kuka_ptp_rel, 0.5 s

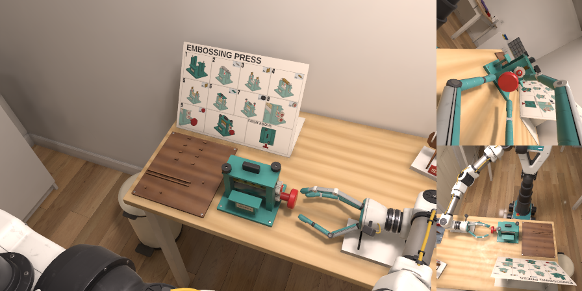R joints 46 47 -45 51 143 -99 -43, 542 -260 60, -9 99 -13, 86 14 49, 73, tips 0 -43 199, 37 22 200, -37 22 199. Torso joints 374. Base. Camera -16 -380 936, 55 37 -75, 47 -88 -9

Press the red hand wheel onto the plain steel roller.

PTP_REL {A1 8.15, A2 13.27, A3 -3.36, A4 23.41, A5 -7.01, A6 8.27, A7 16.42}
GRIP(73.8)
